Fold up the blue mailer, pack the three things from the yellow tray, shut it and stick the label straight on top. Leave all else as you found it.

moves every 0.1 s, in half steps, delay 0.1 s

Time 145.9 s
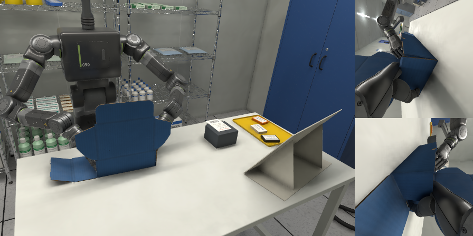C526 R431656457529573438591499541000t516542623i521556626m504553625r488551621l473552609e327625507 L480654483509578438594513530020t515468624i521432625m504435626r487437622l473435609e505613593

L507500499488516516500t500499500i500501500
L501508499t500499500m500502499r500501499l499501500
L501516499
L501520499m500501500r500501500
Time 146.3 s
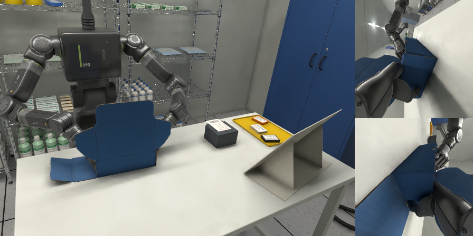C526 R431656457529573438591499541000t516542623i521556626m504553625r488551621l473552609e327625507 L480653483497575433595523521019t515467624i521432625m504435625r487437622l473436609e503616593

L503522497t501500500r500499500l500501500
L503522497i500499500r501500500
Lr500501500
Lt499500500r500501500
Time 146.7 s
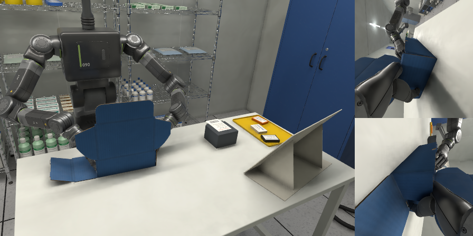C526 R431656457529573438591499541000t516542623i521556626m504553625r488551621l473552609e327625507 L480654483497575434595523522019t515468624i521432625m504435625r487436622l472437609e503616593

hold
hold
hold
Lt501500500
